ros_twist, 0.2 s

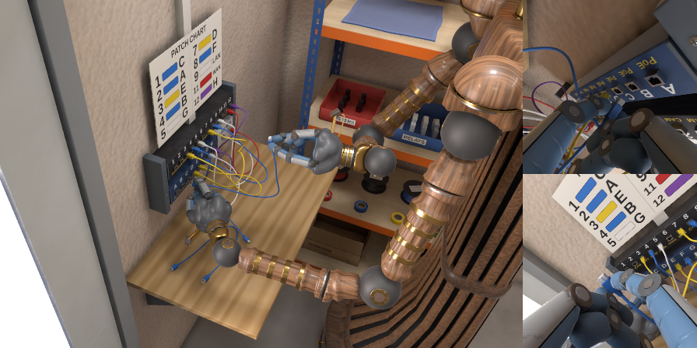R 537 219 449, 100 8 -3, -3 0 -100, 0, tips 0 21 146, 14 1 181, 0 -24 105, -14 1 181. L 774 232 216, 66 -75 1, 75 66 0, 0, tips 0 -21 146, 13 2 182, 0 25 104, -13 3 181. Base. Camera 266 1226 1254, 22 -72 -66, -94 -34 5

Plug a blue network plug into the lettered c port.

right_twist: {linear: {x: 0.000, y: 0.000, z: 0.000}, angular: {x: 0.00, y: 0.00, z: 0.00}}
right_gripper: {position: 0.000}
right_thumb: {thumb_x: 0.000, thumb_y: 0.000, thumb_z: 0.000}
right_index: {index_x: 0.000, index_y: 0.000, index_z: 0.000}
right_middle: {middle_x: 0.000, middle_y: 0.000, middle_z: 0.000}
right_ring: {ring_x: 0.000, ring_y: 0.000, ring_z: 0.000}
left_twist: {linear: {x: 0.000, y: -0.042, z: -0.001}, angular: {x: 0.00, y: 0.00, z: 0.00}}
left_gripper: {position: 0.000}
left_thumb: {thumb_x: 0.000, thumb_y: 0.000, thumb_z: 0.000}
left_index: {index_x: 0.000, index_y: 0.000, index_z: 0.000}
left_middle: {middle_x: 0.000, middle_y: 0.000, middle_z: 0.000}
left_ring: {ring_x: 0.000, ring_y: 0.000, ring_z: 0.000}
cmd_vel: {linear: {x: 0.000, y: 0.000}, angular: {z: 0.00}}
